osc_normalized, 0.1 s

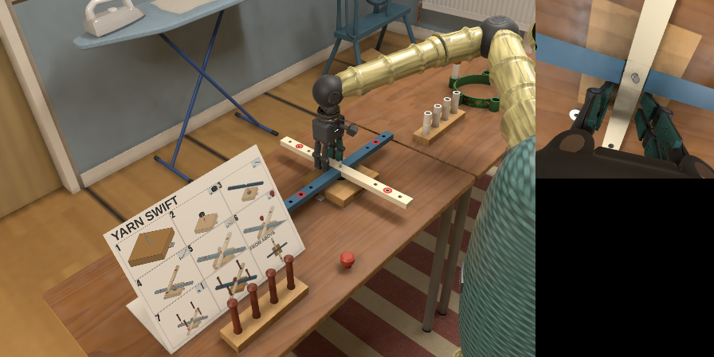R 572 -482 63, 1 -1 -100, 47 88 0, 47. Base. Camera 278 706 959, 30 -73 -61, -94 -32 -9

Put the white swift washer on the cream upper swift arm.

[0.001, 0.000, 0.018, 0.000, 0.000, 0.000, 0.17, 0.000, 0.000, 0.000]
